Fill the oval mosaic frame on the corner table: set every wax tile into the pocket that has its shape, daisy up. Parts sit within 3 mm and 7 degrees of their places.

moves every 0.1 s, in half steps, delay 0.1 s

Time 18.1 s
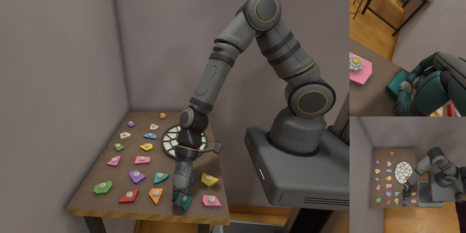C528 R504609336499600500459500409008t514524591i515553591m506537562e552499385

Rt501503500i501495500
R500498500t501503500i501495500
R500490500t500500499i500499499
R499480502t500501499m500500498
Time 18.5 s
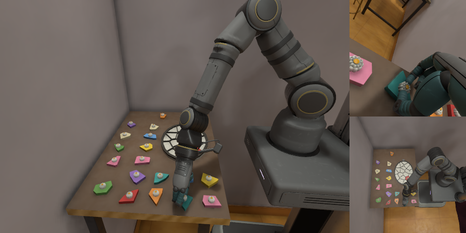C528 R504608336499600500459500409006t515524591i515551592m506537562e552498384

R498466517500506500500t500502498i500497498m500500497
R498456535500512500500t500503499
R495454567500522500500m500500497
R493460594500530500500
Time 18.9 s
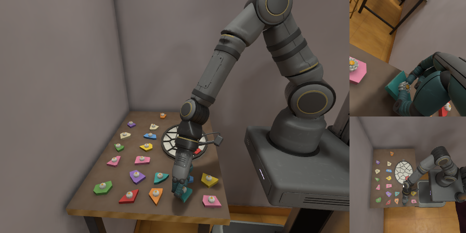C528 R503601341499600500453500412006t515525590i515551591m506537559e559493383

R491474621500540498500
R491488640500546498500
R489498648500550500500
R490500650500550500500
